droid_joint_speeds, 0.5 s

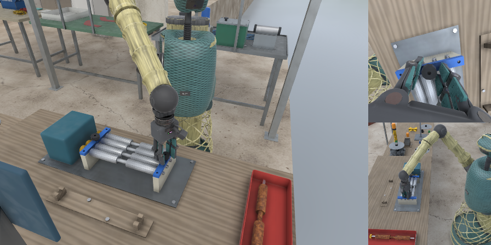R joints 145 7 25 95 -24 -57 170, 765 -68 113, 0 0 -100, 66 -75 0, 40. Torso joints 453. Base. Camera 1387 -12 703, -81 1 -58, -1 100 4

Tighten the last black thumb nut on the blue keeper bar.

[-0.08, 0.14, 0.17, 0.00, -0.25, -0.09, -0.60, 0.62, 0.001, 0.000, 0.000, 0.000]
